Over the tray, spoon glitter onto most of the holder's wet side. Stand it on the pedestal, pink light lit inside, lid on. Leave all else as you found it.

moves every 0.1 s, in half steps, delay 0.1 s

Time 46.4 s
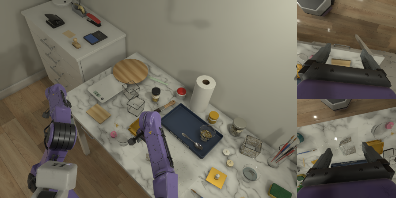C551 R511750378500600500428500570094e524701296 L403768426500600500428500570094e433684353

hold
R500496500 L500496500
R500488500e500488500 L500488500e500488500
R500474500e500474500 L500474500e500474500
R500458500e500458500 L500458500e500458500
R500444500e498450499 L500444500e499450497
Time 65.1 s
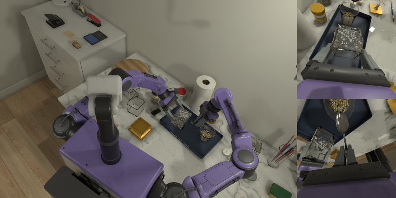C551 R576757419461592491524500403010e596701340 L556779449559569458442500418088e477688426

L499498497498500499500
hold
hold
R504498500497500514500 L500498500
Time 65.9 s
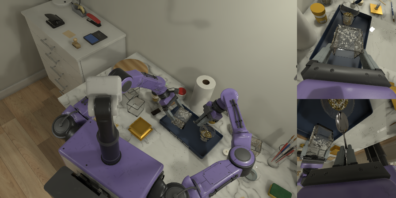C551 R578757419445583486524500403010e595703343 L556779449559569458442500418088e477688426

R518554505493500537500
R512570502495500520500
R511574501
R511566501501500498500
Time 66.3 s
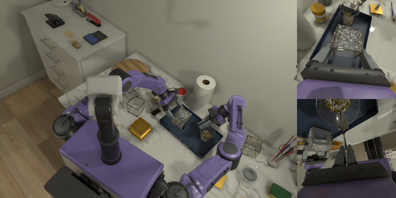C551 R581766420429568483524500403010e589713353 L556779449559569458442500418088e477688426

R512558502501500489500
R510546503506500473500
R508538502509500459500e537478456
R504526500514500448500e551466435
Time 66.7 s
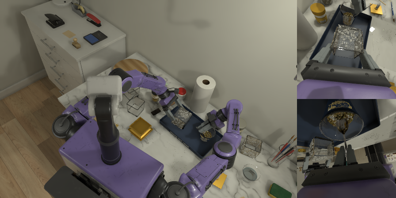C551 R583776421434574483524500403011e586717355 L556779449559569458442500418088e477688426

R500516500516500444500e545458441
R494508499516500444500e537456447
R488502498514500443500e528456456
R486492497513500445500e519456467
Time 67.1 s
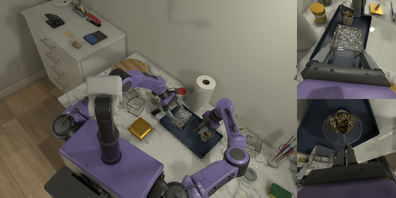C551 R583779421461592491524500403011e594710345 L556779449559569458442500418088e477689426

R486480497512500447500e511452476
R486462497511500453500
R481446496511498460500
R471430497516484477500
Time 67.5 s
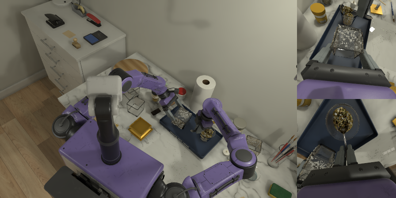C551 R580775420491600498524500403011e596702340 L556779449559569458442500418088e477688426

R457422503521464496500
R445430512528444516500
R438444520531428527500
R436464528534420533500e514544480
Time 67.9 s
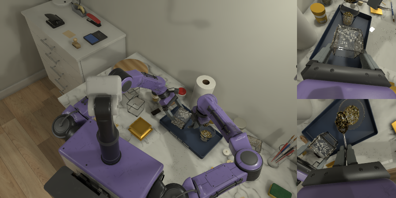C551 R573763421492599510544512411011e598696336 L556779449559569458442500418088e477689426

R439476534536418534500e509556492
R444488542536418537500
R451498546536418537500
R454510552535420536500
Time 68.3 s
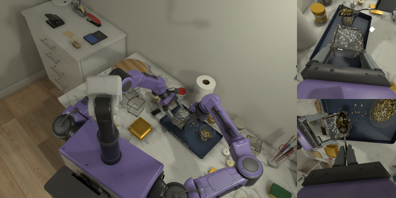C551 R563759427465592518574539446011e599704334 L556779449559569458442500418088e477688426

R458518550534426533500
R459516527528446532500
R463512497518468529500
R465504468510488527500e510538471
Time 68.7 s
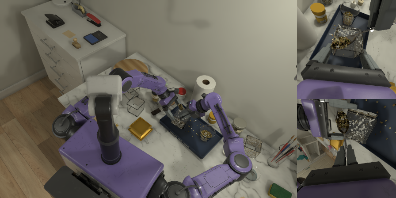C551 R556762434440579515578561487010e595714342 L556779449559569458442500418088e477688426

R465500452504498525500
R465496448501504526500
R467496453498504527500
R481498473497504526500
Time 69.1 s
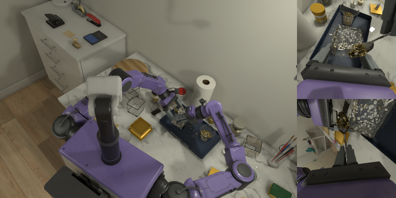C551 R550762427429569516568573490010e598719336 L556779449559569458442500418088e477689426

R498498496497504526500
R518498522499504525500
R528498539499504525500
R537498549499504525500
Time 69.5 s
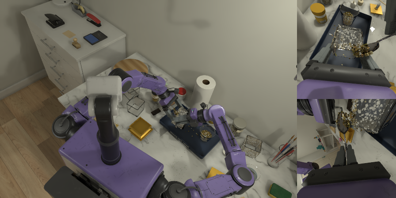C551 R550761426420557517556582487010e598723333 L556779449559569458442500418088e477688426

R537498549499506525500
R528496536500506523500
R515496518500506523500
R494496490499504525500
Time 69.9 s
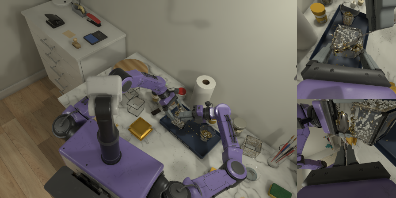C551 R555761434413545519543589486010e594726340 L556779449559569458442500418088e477688426

R479496467499504525500
R470496453499504525500e514532443
R467496449499506525500
R474494448494508519500
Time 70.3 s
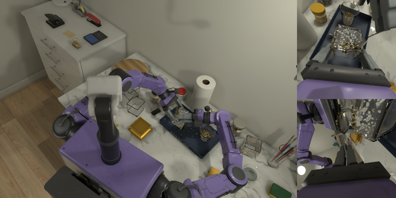C551 R552761429408532521529594484010e595730336 L556779449559569458442500418088e477689426

R484486452487510511500
R508474458469518494500
R532466465454524476500
R550460473442528464500
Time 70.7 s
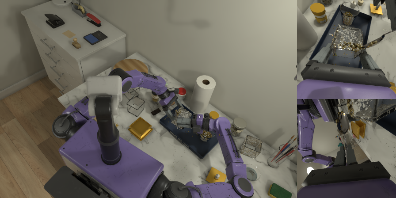C551 R551758421408531525523593472010e598731325 L556779449559569458442500418088e477689426

R554462478437530457500
R555470485435530456500
R553476491435532456500e504428516
R553486496435532456500e498434536
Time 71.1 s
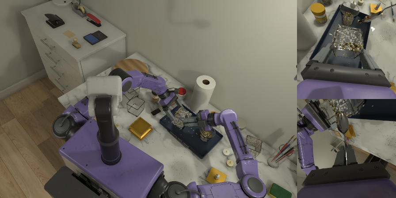C551 R560752418424561523535569437010e603716321 L556779449559569458442500418088e477689426

R556496500435532456500
R556508502435532456500
R557520505435532456500
R549528507443528463500
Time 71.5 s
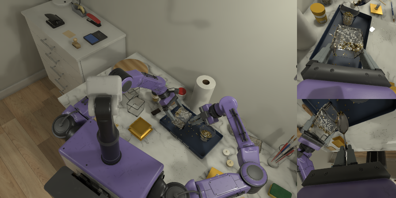C551 R569752418446584508533530411010e601705328 L556779449559569458442500418088e478688426

R540530507453522469500
R523522504471514479500
hold
hold
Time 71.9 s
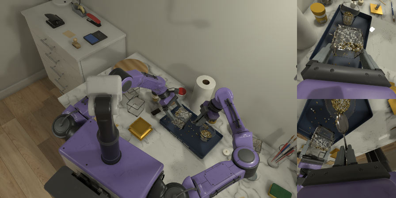C551 R576756419461592491524501403010e596698339 L556779449559569458442500418088e477688426

hold
hold
hold
hold
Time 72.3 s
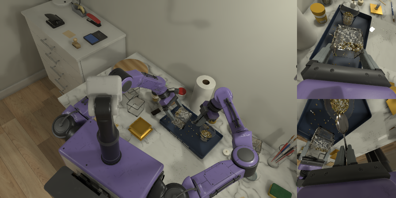C551 R576757419462592491524500403010e596698340 L556779449559569458442500418088e478688426

R504500500497500517500
R511500501494500531500
R519504504487500550500
R525512505485500558500
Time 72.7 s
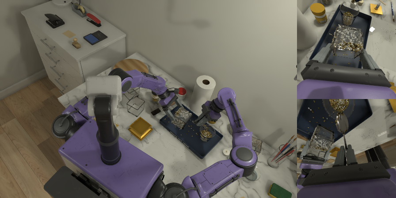C551 R577757419452587489524500403010e596699341 L556779449559569458442500418088e477688426

R522534506487500550500
R516556504494500535500
R510570503496500519500
R511572501 L498496499
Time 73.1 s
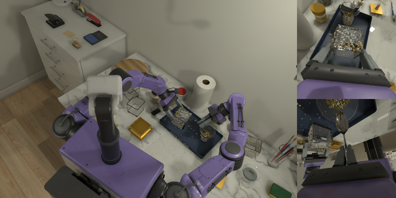C551 R581763420430570483524500403010e590709351 L556779449559569458442500418088e478688426

R512566502501500498500
R512560502503500490500
R510548503505500475500e513502482
R508538502509500459500
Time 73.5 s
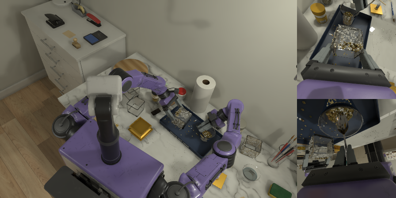C551 R583774420431570483524500403010e586716356 L556779449559569458442500418088e477688426

R504524500514500448500
R501516498516500444500
R492508498516500444500
R488502498514500443500
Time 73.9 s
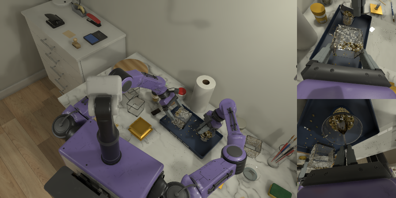C551 R583779420454588489524500403010e592711348 L556779449559569458442500418088e477688426

R486492497513500445500
R486480497512500447500e509450475
R486462497512500454500
R482444495511498460500
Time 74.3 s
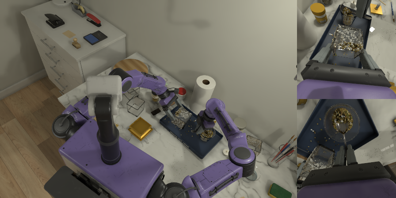C551 R581777420484599496524500403010e596701342 L556779449559569458442500418088e477688426

R470430492516484477500
R454424488521466496500
R435432486527444513500
R425444487531428527500e527522441
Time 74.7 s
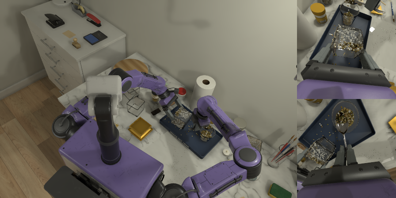C551 R575766419496600506535507407010e597693337 L556779449559569458442500418088e477688426

R421462489534420533500
R422476495535418536500
R428490500536418537500
R433500505535416536500
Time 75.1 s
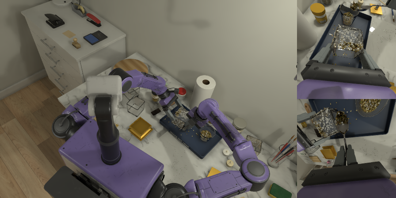C551 R562760417473594518569532435010e601698328 L556779449559569458442500418088e477688426

R439510514535418536500e501568510
R450518522533424535500
R474518533527446534500
R499512541517468531500
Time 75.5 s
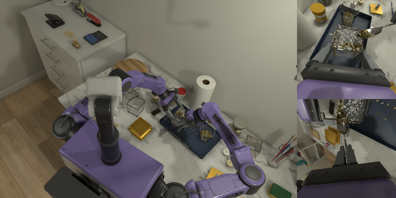C551 R552761419445582516580557480010e601708328 L556779449559569458442500418088e477689426

R522506547509488528500
R531502550504498525500
R536500550501504526500
R535498548499506525500
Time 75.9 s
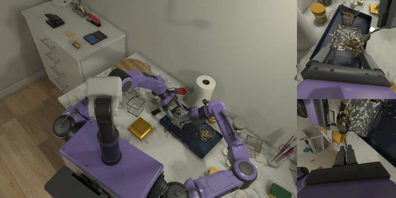C551 R556762428431571515570571491010e599715335 L556779449559569458442500418088e477689426

R521498528499506525500
R504496505500506523500
R485496478500504523500
R474496460499504525500
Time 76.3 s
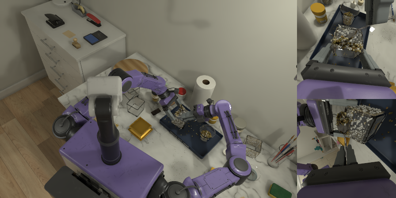C551 R559762432422560517559580488010e596718340 L556779449559569458442500418088e477689426

R467496449499504525500
R466496451498504527500
R475496463499504525500
R489496482499504525500
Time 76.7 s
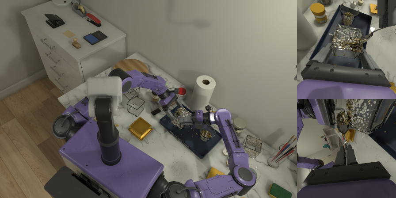C551 R554762424414548519546588486010e599722332 L556779449559569458442500418088e477689426

R508498509499504525500e489530507
R525498533499504525500
R536498546499504525500
R538498550498506524500
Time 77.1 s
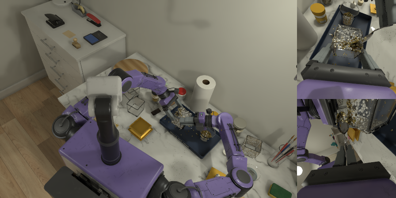C551 R555761426408535520532594485010e598726331 L556779449559569458442500418088e477688426

R538494542494508519500
R536486530485512510500
R534474501470518492500
R531464474454524476500
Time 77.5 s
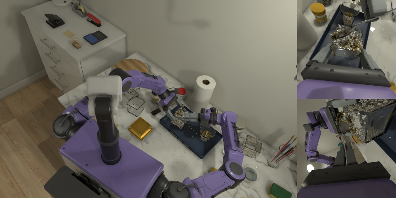C551 R562760433406526524521595479010e594728340 L556779449559569458442500418088e477688426

R528460456443530463500
R527460453437532457500
R524468458435532456500
R524476466435530456500e508420486
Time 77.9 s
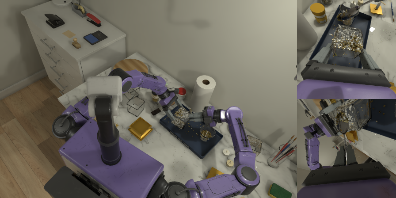C551 R567754426419553526533577445010e600716331 L556779449559569458442500418088e477689426

R524486470434530458500
R527494474434532458500
R527506476435532456500
R527518481437530457500
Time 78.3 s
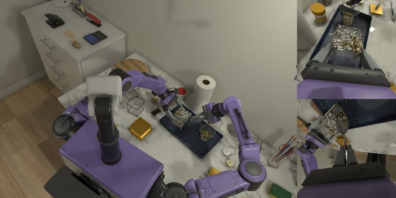C551 R571752421440579513535541415010e601703330 L556779449559569458442500418088e477688426

R524526486444528461500
R519530490453522469500
R512522495470514480500
hold
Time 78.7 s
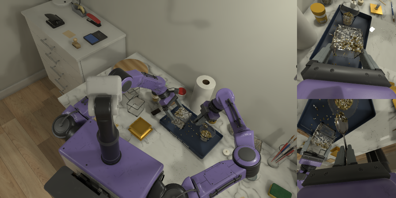C551 R575756419459591493525504403010e596694338 L556779449559569458442500418088e477688426

hold
hold
hold
hold
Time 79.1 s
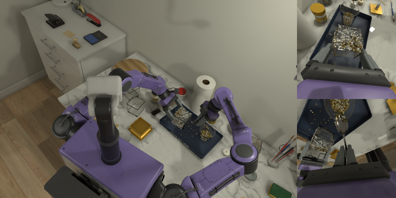C551 R576757419461592491524500403010e595693341 L556779449559569458442500418088e477688426

hold
hold
R498498496
hold
hold
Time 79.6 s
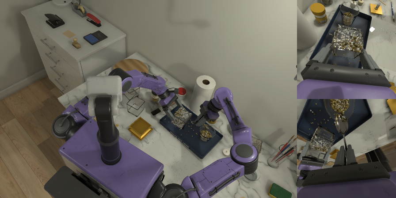C551 R576757419461592491524500403010e595693341 L556779449559569458442500418088e477688426

R500500500
hold
R502500501499500506500
R506500501495500520500
R512502502492500539500
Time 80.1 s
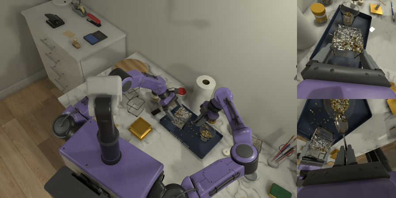C551 R576757419461591490524500403010e595693341 L556779449559569458442500418088e477688426

R520506505487500555500
R524522507487500555500
R520546505490500545500
R514566503493500528500
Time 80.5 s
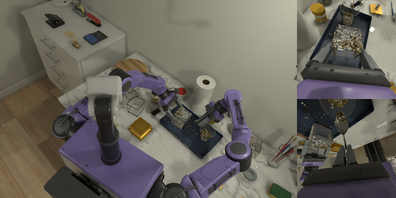C551 R579758419438577485524500403010e592701348 L556779449559569458442500418088e477688426

R509574501
R511570501
R512562502502500497500
R512552502504500484500
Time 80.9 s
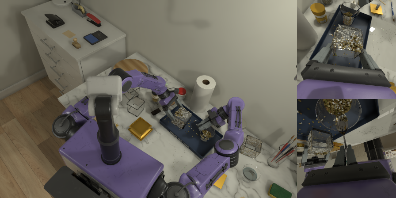C551 R581769420429568482524500403010e587713355 L556779449559569458442500418088e477688426

R510542503507500467500e525484468
R506532501511500453500e543458449
R503522499515502446500e546442443 Le499500502
R498512499516500444500e537434443
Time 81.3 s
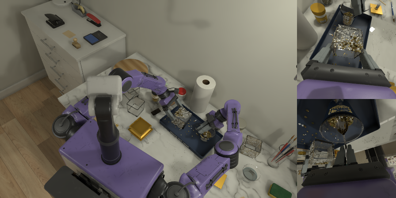C551 R583778421439578484524499403010e589712353 L556779449559569458442500418088e477689426

R492504498516500444500
R488496498514500443500
R486488497513500445500
R486474497513500450500
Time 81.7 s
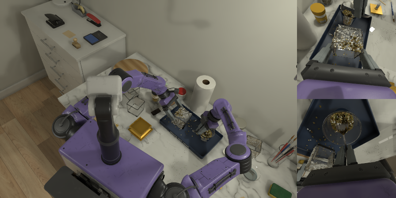C551 R582779420468595493524500403010e594701345 L556779449559569458442500418088e477688426

R484456496511500456500
R477438496513494469500
R468424496518482485500
R453424498524464502500e518480448
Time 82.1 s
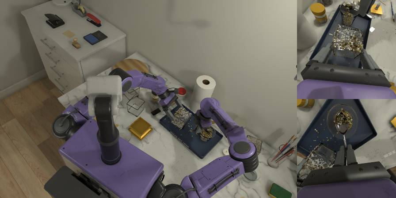C551 R580773420495600500525501403010e594690341 L556779449559569458442500418088e477688426

R439434502533446519500
R432452507537434528500
R430468510540430535500
R433480517539430536500
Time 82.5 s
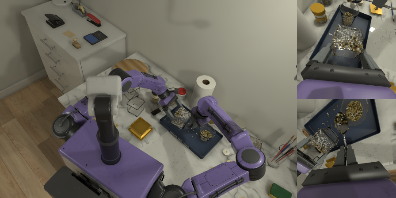C551 R570762420487598515548520415010e597688332 L556779449559569458442500418088e477688426

R435492521541430537500
R442504525541430537500
R447516527541430537500
R462520534535440536500
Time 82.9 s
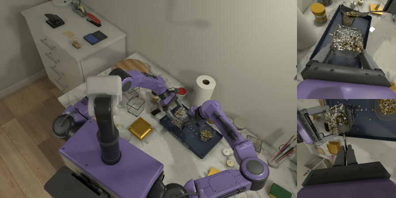C551 R559759423458587525571549448010e601698328 L556779449559569458442500418088e477688426

R483518538527460534500
R504510541517480531500
R519504539510494527500
R527500529507502525500
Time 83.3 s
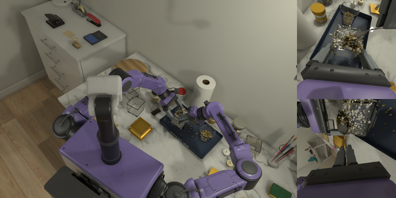C551 R555762429435572524569569478010e600710333 L556779449559569458442500418088e477688426

R531500513504506525500
R526500494504506525500
R513500477502504524500
R497498466502504524500e509532459
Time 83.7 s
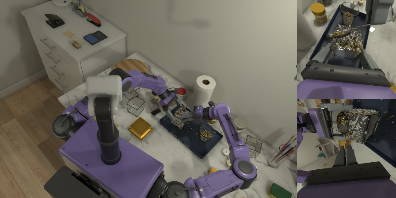C551 R560763433425561527557579480010e599715335 L556779449559569458442500418088e477688426

R483498461502504524500e510532455
R477496459504504525500e510528455
R473496459504504525500
R472496461503504527500
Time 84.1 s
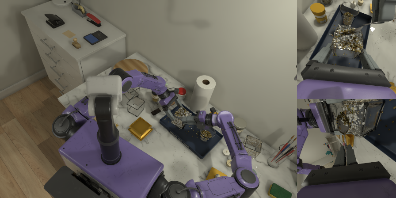C551 R558762427418549530545587480010e600720327 L556779449559569458442500418088e477688426

R473496462503504527500
R484496472504504525500
R498498492502504524500
R513498514502504524500
